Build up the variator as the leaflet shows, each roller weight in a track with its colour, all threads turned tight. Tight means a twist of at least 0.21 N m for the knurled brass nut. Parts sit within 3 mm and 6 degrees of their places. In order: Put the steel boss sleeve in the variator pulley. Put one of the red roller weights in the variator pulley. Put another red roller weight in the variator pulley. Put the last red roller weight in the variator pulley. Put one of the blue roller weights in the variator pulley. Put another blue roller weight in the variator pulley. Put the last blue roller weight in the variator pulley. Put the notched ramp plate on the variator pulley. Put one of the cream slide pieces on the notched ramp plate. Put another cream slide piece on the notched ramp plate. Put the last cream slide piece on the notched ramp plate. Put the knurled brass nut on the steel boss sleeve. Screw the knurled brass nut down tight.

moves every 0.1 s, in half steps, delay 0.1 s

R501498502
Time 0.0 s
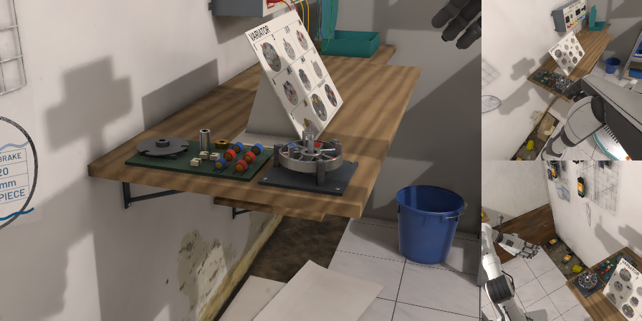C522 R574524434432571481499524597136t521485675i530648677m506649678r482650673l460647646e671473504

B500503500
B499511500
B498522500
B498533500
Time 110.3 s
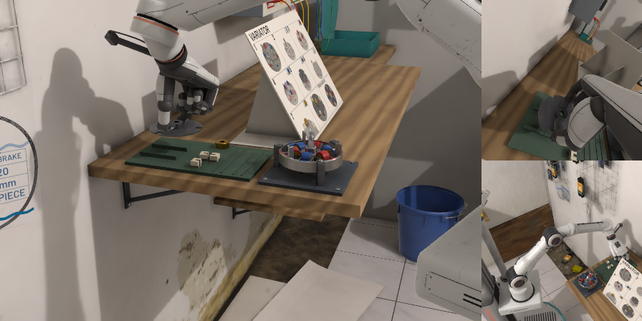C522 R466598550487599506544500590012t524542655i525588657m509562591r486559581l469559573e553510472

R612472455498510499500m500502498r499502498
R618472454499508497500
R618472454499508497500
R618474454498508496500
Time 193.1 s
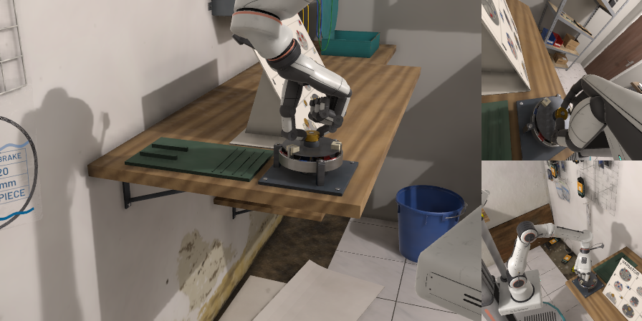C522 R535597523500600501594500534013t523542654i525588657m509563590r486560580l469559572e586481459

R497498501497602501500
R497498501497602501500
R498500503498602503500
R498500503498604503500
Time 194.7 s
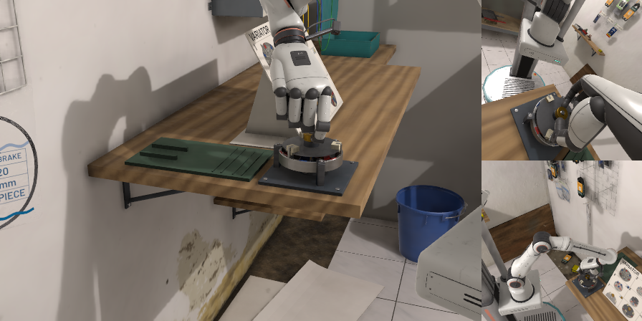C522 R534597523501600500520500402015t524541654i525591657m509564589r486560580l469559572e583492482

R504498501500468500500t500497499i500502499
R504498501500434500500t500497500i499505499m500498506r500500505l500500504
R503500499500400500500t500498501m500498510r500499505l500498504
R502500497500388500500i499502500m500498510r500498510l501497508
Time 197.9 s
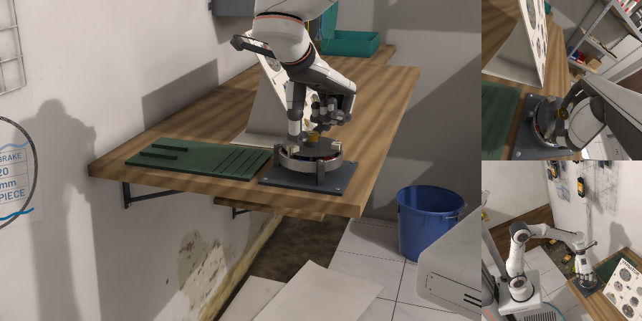C522 R535597523500600501582500558012t524542654i525588656m509562592r486558583l470558575e589480457

R502500501497608501500m500501497r500501497l500501497
R502500501497606501500
R500500500497608501500t504516494m500502499r500502498
R501500498497608501500
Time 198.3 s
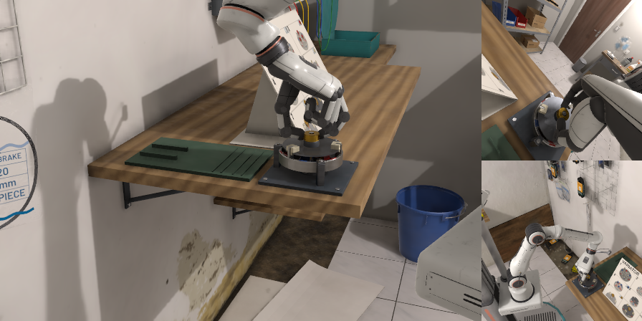C522 R535598523501600501599500489012t520542654i526588656m509563590r486559580l469559572e579487467

R499500497498606503500
R498500499498588503500
R498500499499564502500
R496500499499536502500
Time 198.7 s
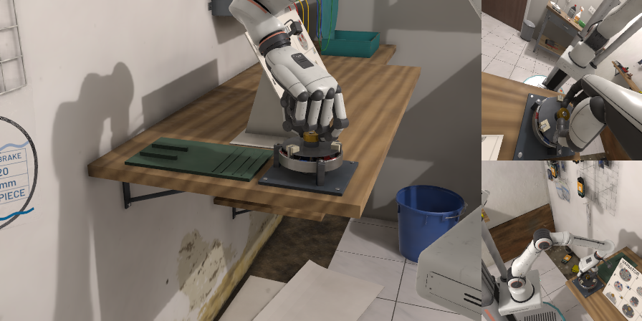C522 R535598523501600500568500427013t520542654i526588656m509564589r486560579l469559572e577492478

Rt508516494i502484493r499501500
R496500499499502504500
hold
R496500499501504503500
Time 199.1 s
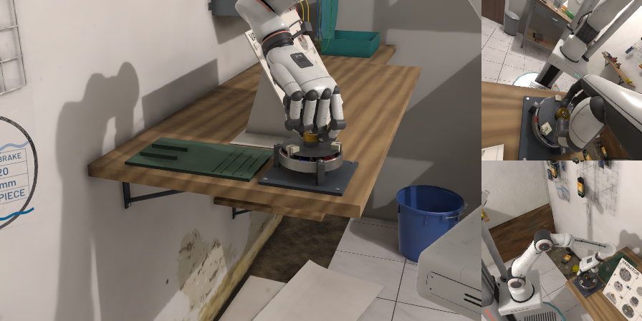C522 R535598523501600500561499420013t521542654i526589656m509564589r486560580l469559572e578493480

R496500499501526503500
R497502501501548503500
R497502501501538503500
R496502499501516503500
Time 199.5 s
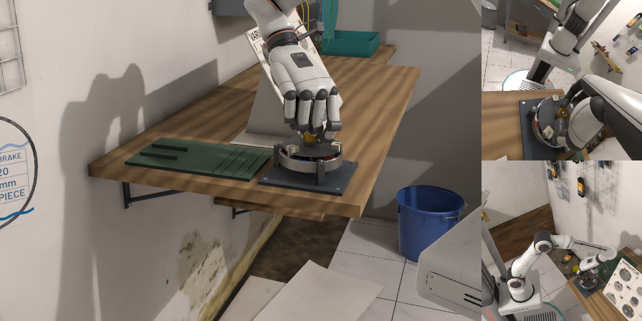C522 R536598523501600500541499409013t522542654i526589657m509564589r485561580l469559572e580493482

hold
hold
R493502500501524503500
R493502500501544503500
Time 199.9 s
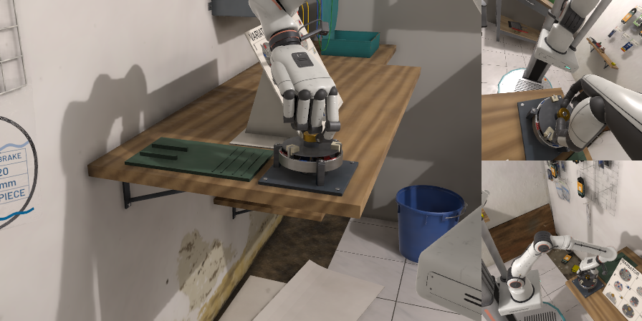C522 R536598523501600500538499408013t522542654i526589657m509564589r485561580l469559572e580493482

R493502500501532503500
R490502501502512504500
Rt503515494
hold
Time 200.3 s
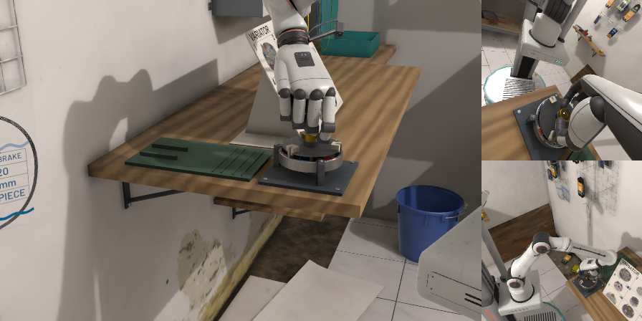C522 R536598523501600500520500402012t523543654i526588656m509564589r485561580l469559572e583492482

Rt502512495i501488494
Rt501504499i500496499
Rt500499500i500501500
R488500499502500501500t500498500
R493500500500496500500t499498500i500502500
R499496502502486501500t499497500i500501500
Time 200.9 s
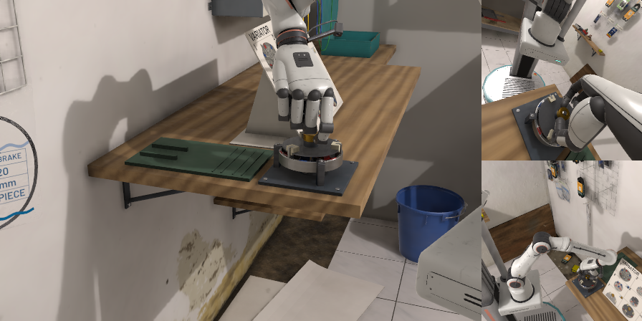C522 R535598523500600500520500402015t523541654i526591657m509564589r485561580l469559572e583492482

R502492501502472501500t499495500i499505499m500499502r500499502l500499502
R503492499500442500500t500497500i498505499m500499508r501496505
R504498498500414500500t501499500i498504499m500498510r500498508l500499506
R502500497500402500500i499501500m500499510r500499506l502496506
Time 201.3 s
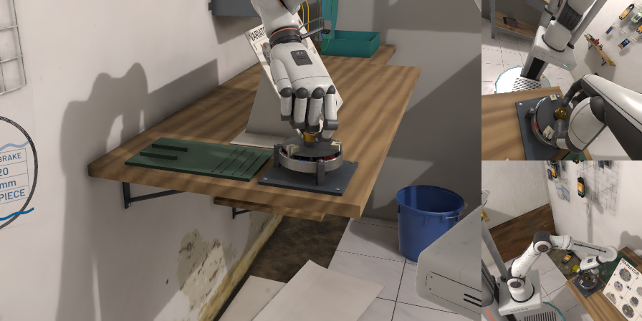C522 R534597523500600500543500410021t522537654i525596656m509563593r486558582l469558574e580492481

R501498498501400498500m500500507r500500503l501498507
R502498501501400498500m500500505r500500503l501499506
R503500499501400498500i500499500r500500503
R503498499501398498500r500500503
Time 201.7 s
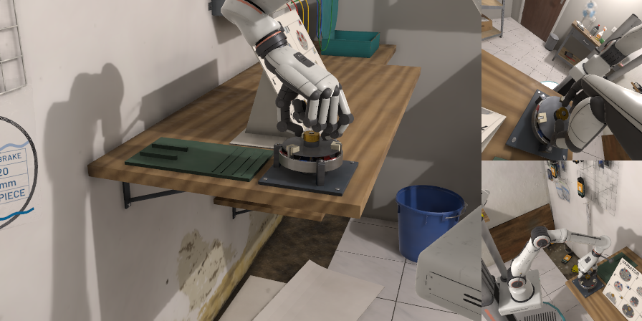C522 R535597523499600500593501463021t523537654i524597656m509562604r486557589l470556582e577490473

R503498499501400498500r500500503
R503498499501400498500l500500501
R503498499501400498500r500500502
R503498499502400501500
